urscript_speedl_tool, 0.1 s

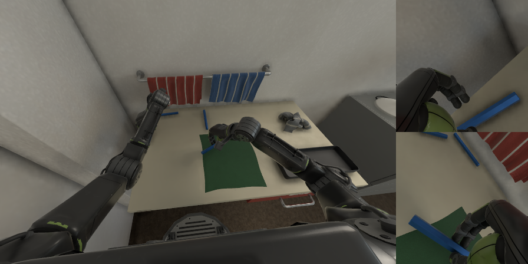R 81 513 351, -1 100 1, -59 -2 81, 11, tips 15 31 124, 23 58 125, 6 57 125, -10 43 56, -22 42 51. L -257 525 462, 0 100 0, 100 0 -6, 34, tips 15 -22 125, 24 -71 125, 7 -71 125, -10 -40 66, -21 -39 60. Base. Head -6 50. Camera 1356, 0 77 64, 100 0 0

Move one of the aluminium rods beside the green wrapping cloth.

speedl(in_tool([-0.036, -0.081, 0.012, -0.02, -0.01, 0.62]), a=5) # right
rq_move(255) # right
set_thumb([0.000, 0.000, 0.000]) # right
set_index([0.000, 0.000, 0.000]) # right
set_middle([0.000, 0.000, 0.000]) # right
set_ring([0.000, 0.000, 0.000]) # right
set_little([0.000, 0.000, 0.000]) # right
speedl(in_tool([0.000, 0.000, 0.000, 0.00, 0.00, 0.00]), a=5) # left
rq_move(165) # left
set_thumb([0.000, 0.000, 0.000]) # left
set_index([0.000, 0.000, 0.000]) # left
set_middle([0.000, 0.000, 0.000]) # left
set_ring([0.000, 0.000, 0.000]) # left
set_little([0.000, 0.000, 0.000]) # left
set_base([0.000, 0.000, 0.00])
set_head([0.00, 0.00])
